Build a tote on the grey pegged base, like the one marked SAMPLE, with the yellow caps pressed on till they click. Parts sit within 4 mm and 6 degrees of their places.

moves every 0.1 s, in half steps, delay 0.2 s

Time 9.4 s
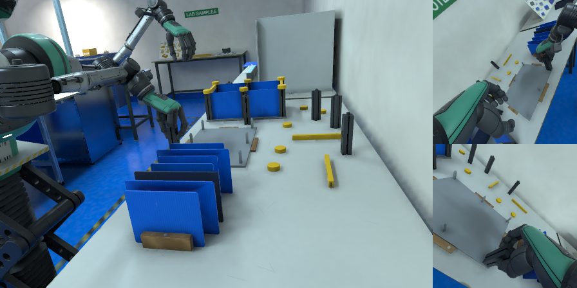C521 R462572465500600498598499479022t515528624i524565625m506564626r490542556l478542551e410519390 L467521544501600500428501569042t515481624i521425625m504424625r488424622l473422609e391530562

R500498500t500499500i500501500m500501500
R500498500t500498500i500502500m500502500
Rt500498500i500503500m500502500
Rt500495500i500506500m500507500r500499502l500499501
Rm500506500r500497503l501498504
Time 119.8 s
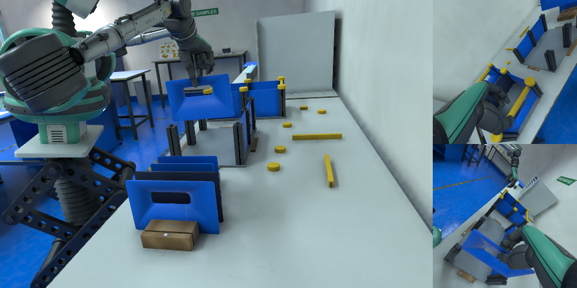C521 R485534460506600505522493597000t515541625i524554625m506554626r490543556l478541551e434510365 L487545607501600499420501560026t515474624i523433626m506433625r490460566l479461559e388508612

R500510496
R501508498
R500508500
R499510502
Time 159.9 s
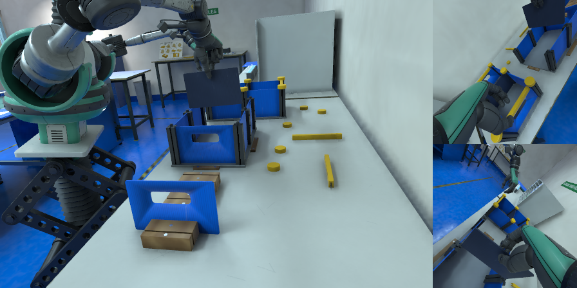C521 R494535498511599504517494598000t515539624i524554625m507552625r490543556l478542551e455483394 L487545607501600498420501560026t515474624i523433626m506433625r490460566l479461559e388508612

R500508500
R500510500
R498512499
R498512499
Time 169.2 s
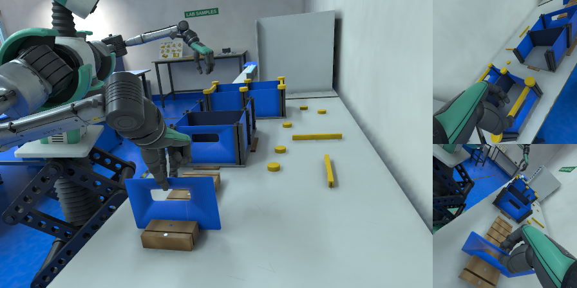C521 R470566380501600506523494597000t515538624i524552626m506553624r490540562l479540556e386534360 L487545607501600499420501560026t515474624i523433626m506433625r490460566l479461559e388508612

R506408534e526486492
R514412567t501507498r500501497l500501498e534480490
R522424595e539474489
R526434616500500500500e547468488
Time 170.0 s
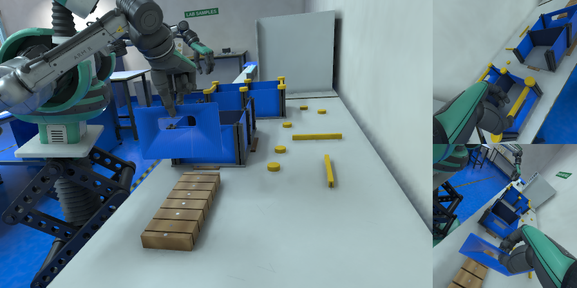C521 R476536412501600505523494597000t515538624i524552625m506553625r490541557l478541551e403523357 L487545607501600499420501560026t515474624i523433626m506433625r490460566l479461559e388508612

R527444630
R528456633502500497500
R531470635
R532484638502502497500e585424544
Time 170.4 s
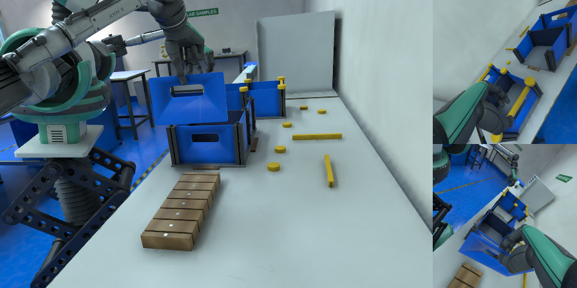C521 R481525438502600505522495597000t515538624i524552625m506553625r490542556l478542551e420508360 L487545607501600499420501560026t515474624i523433626m506433625r490460566l479461559e388508612

R532492641e585424556
R532496641500500496500e588428571
R532500641e584436581
R532498641e581440595
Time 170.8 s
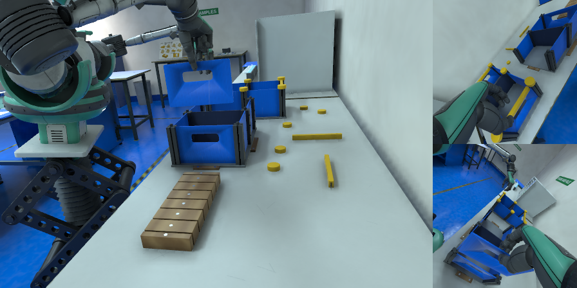C521 R487523466503600505522495597000t515538624i524552625m506553625r490542556l478542551e438493371 L487545607500600499420501560026t515474624i523433626m506433625r490460566l479461559e388508612

R533498639502502497500e573446604
R532498641e567458610
R534500642e559466619
R534498642502500497500e552476627
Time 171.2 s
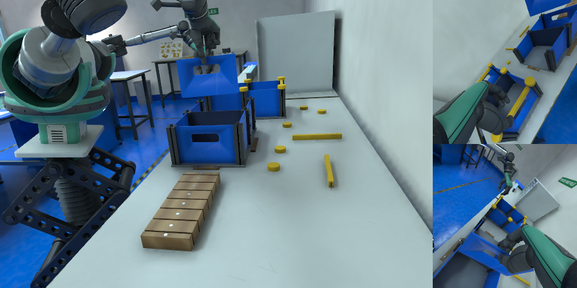C521 R493523495504600504523495597000t515538624i524552625m506553625r490542556l478542551e453482392 L487545607501600499420501560026t515474624i523433626m506433625r490460566l479461559e388508612

R535500640e543486631
R532502633e532494629
R529510622500502496500
R523528591
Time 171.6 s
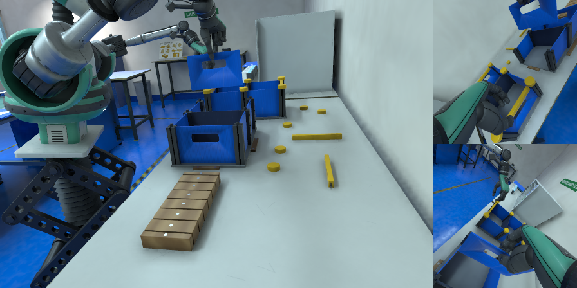C521 R499523523505600504522495597000t515538624i524552625m506553625r490542556l478542551e462478419 L487545607501600499420501560026t515474624i523433626m506433625r490460566l479461559e388508612

R517546557
R512550523
R506538506
R503520499
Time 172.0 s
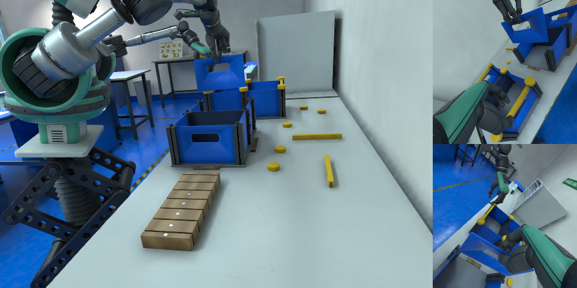C521 R502531537506600504523495597000t515538624i524552625m506553625r490542556l478542551e465482433 L487545607501600498420501560026t515474624i523433626m506433625r490460566l479461559e388508612

hold
hold
R500500500
hold
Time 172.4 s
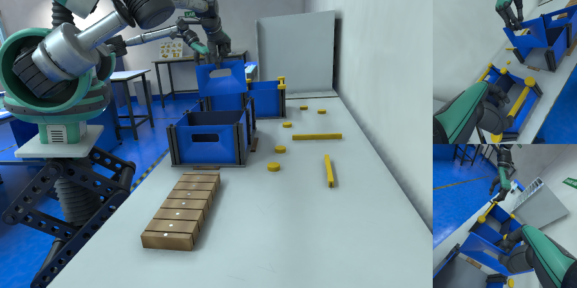C521 R503533537507600504523494597000t515538624i524552625m506553625r490542556l478542551e466483432 L487545607501600498420501560026t515474624i523433626m506433625r490460566l479461559e388508612

hold
R503506499502506497500
R504512498505512496500
R504512498e493486496
R501508498
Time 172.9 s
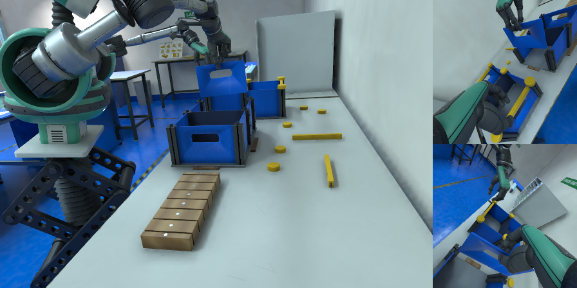C521 R503535537509599506526492596000t515538624i524552625m506553625r490542556l478542551e465482432 L487545607501600498420501560026t515474624i523433626m506433625r490460566l479461559e388508612

R500508500501500498500t502507498r500501500
R499510502
R500510500
R498510499
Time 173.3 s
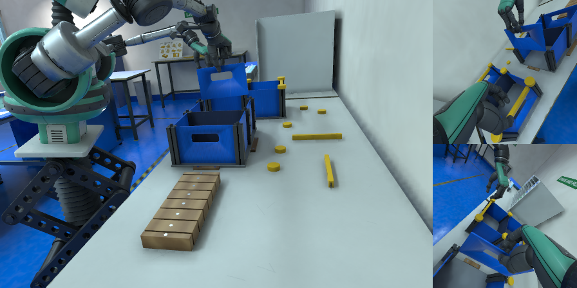C521 R504537537510599507528491596000t516538624i524552625m506553625r490543556l478542551e465481432 L487545607501600498420501560026t515474624i523433626m506433625r490460566l479461559e388508612

R499510497
R500510500
R497506501
R495504501
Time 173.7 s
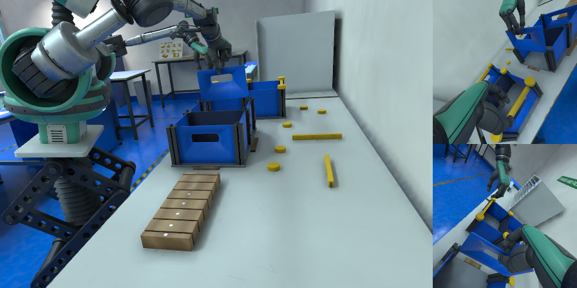C521 R503539537510599507528491596000t516538624i524552625m506553625r490543556l478542551e465482432 L487545607501600498420501560026t515474624i523433626m506433625r490460566l479461559e388508612

R498502499501500503500
R504506498500500507500
R509508496502500508500
R511510497502500508500
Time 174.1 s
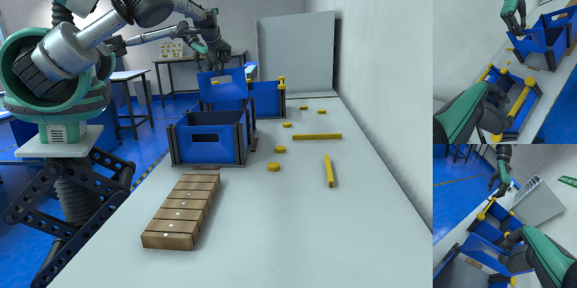C521 R503540537507599507528491596000t516538624i524552625m506553625r490543556l478542551e466483432 L487545607501600498420501560026t515474624i523433626m506433625r490460566l479461559e388508612

R508506498
R503502499
hold
hold
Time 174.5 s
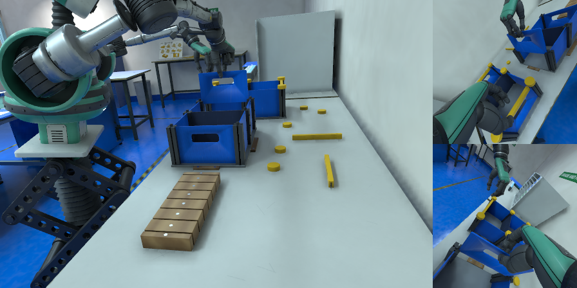C521 R505541537504600508528492596000t516538624i524552625m506553625r490543556l478542551e467486431 L487545607500600498420501560026t515474624i523433626m506433625r490460566l479461559e388508612

R500512500
R500528500497500501500
R499548502
R501560503497500501500e506516513
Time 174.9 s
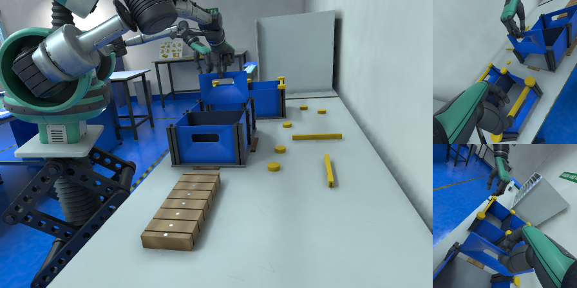C521 R505544537504600507528492596000t516538624i524552625m506553625r490543556l478542551e467487432 L487545607501600499420501560026t515474624i523433626m506433625r490460566l479461559e388508612

R499574502e510524515
R499576502e511526513
R498574499499500502500e508528510
R502558501
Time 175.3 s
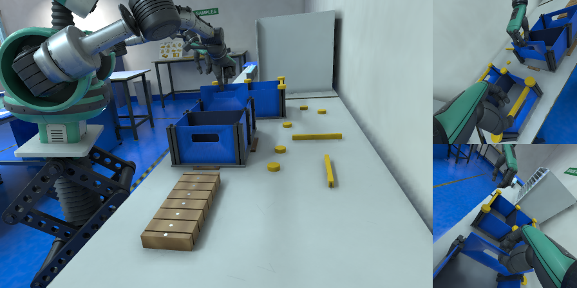C521 R504559537503600505528494596000t516538624i524552625m506553625r490543556l478542551e469492434 L486545607500600498420501560026t515474624i523433626m506433625r490460566l479461559e388508612

R500542500
R498526499
R500510500
hold
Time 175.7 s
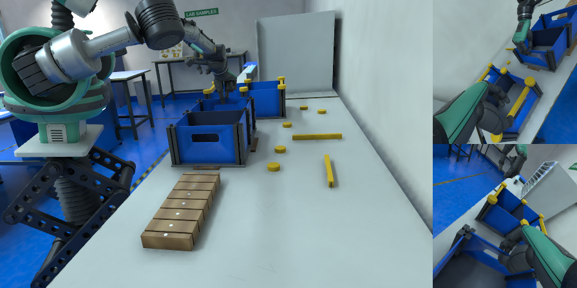C521 R505568537503600505528494596000t516538624i524552625m506553625r490543556l478542551e470496435 L487545607501600498420501560026t515474624i523433626m506433625r490460566l479461559e388508612

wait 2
R500496500t501504499i499498500m500499500
Rt500499500i500499500m500499500
R500494500i500501500m500501500
Rt500498500i500502500m500502500
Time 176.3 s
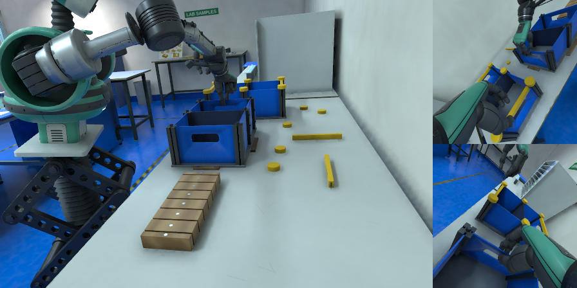C521 R505568537503600505528494596000t516538624i524552625m507553625r490543556l478542551e470496436 L487545607501600498420501560026t515474624i523433626m506433625r490460566l479461559e388508612

R498496499t500498500i500503500m500503500
Rt500497500i500503500m500503500
Rt500495500i500507500m500506500r500499502l500499503
Rr500498506
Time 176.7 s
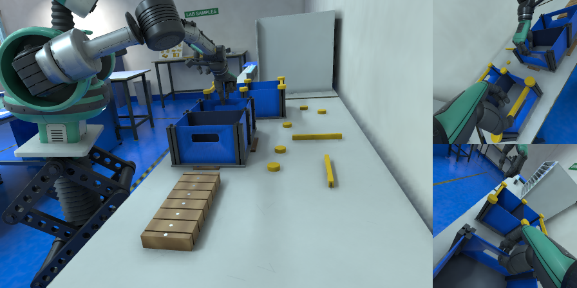C521 R504567537503600505528494596005t515535624i524554625m507556625r490543556l478542551e470495435 L487545607501600498420501560026t515474624i523433626m506433625r490460566l479461559e388508612

Rt500498500i500505500m500504500r500499505l501498506
R501494498r500499503
R501478498i500501500m500501500r500500502l500500503
R505458491500502500500r500500502l500500502
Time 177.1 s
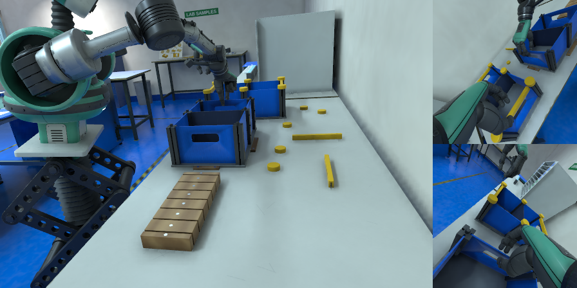C521 R504567537503600505528494596015t515531624i524561625m507561625r490541561l478540555e470495435 L487545607501600498420501560026t515474624i523433626m506433625r490460566l479461559e388508612

R516444470500512500500r500500502
R530444441500524500500t500497500i500504500m500504500r500500502l501499502e482446459
R550458409500538500500t500495500i500506500m500506500r500500502l501500501e476440446
R563478386500546500500l501500501e473446440
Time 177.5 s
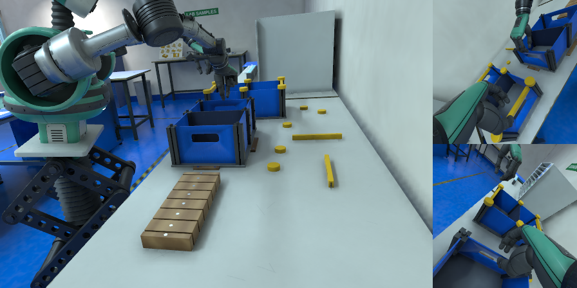C521 R507559533503600505533494594016t515531624i524561625m507562625r490541564l478539558e468489430 L487545607501600498420501560026t515474624i523433626m506433625r490460566l479461559e388508612

R570490376499550502500
R571492374499552502500r500499501e480480437
R569498373499552502500e490514427
R571506374498552499500e496534425
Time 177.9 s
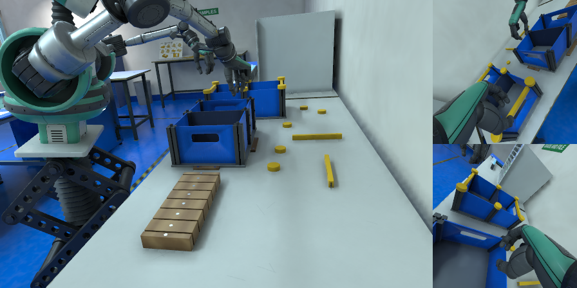C521 R520554511504600504561494579026t515527624i524567625m507567625r490541565l479539559e463481417 L487545607501600498420501560026t515474624i523433626m506433625r490460566l479461559e388508612

R570520376497550501500e497540435
R568532380499550502500e500546446
R566546381499550502500e500544458
R565552383498548499500e501548463
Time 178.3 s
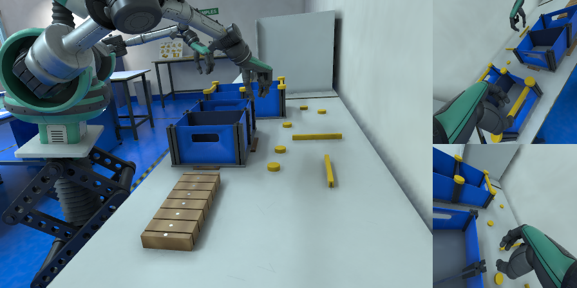C521 R534557485504600502585495552026t515527624i524567625m507568625r490540566l479539559e463488403 L487545607501600498420501560026t515474624i523433626m506433625r490460566l479461559e388508612

R565556383498548499500
R567552384500548500500
R564554385500548500500
R564554385498548499500e510546499
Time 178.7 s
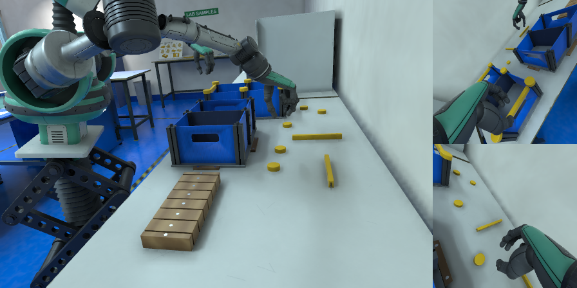C521 R548567461505600501598495520026t515527624i524567625m507568625r490540566l479539559e463497398 L487545607501600499420501560026t515474624i523433626m506433625r490460566l479461559e388509612

R563554386498546499500e512546507
R558550395500542500500
R545536422500534500500
R530522450498522499500
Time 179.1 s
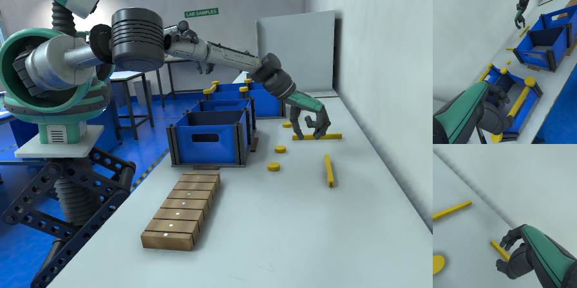C521 R561578438504600499599496487026t515527624i524567625m507568625r490540566l479539559e465506399 L487545607501600498420501560026t515474624i523433626m506433625r490460566l479461559e388508612

R515508479498510499500
hold
hold
hold
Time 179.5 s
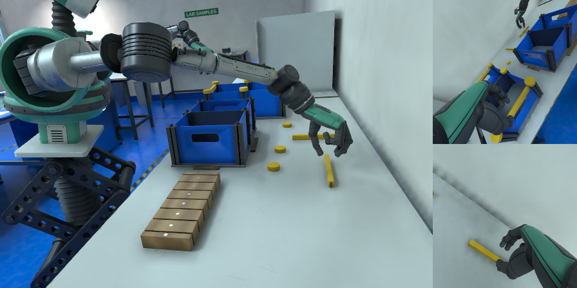C521 R567583428504600498596496473026t515527624i524567625m507568625r490540566l479539559e467509401 L487545607500600498420501560026t515474624i523433626m506433625r490460566l479461559e388508612

hold
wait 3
R502500501
hold
hold
